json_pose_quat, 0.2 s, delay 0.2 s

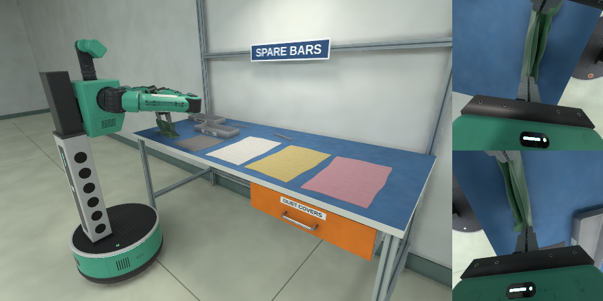R 491 -75 910, 16 0 -99, 99 -4 16, 2. L 490 55 917, 15 0 -99, -99 2 -15, 2. Base. Camera -477 -1567 1332, 67 65 -36, 68 -73 -5
{"right": {"position": [0.491, -0.075, 0.910], "rotation": [0.056, 0.718, 0.692, 0.057], "gripper": 0.002}, "left": {"position": [0.490, 0.055, 0.917], "rotation": [0.056, -0.698, 0.712, -0.052], "gripper": 0.002}, "base": [0.000, 0.000, 0.000]}

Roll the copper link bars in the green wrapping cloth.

{"right": {"position": [0.454, -0.075, 0.895], "rotation": [0.083, 0.715, 0.689, 0.085], "gripper": 0.003}, "left": {"position": [0.450, 0.055, 0.902], "rotation": [0.082, -0.695, 0.710, -0.079], "gripper": 0.004}}
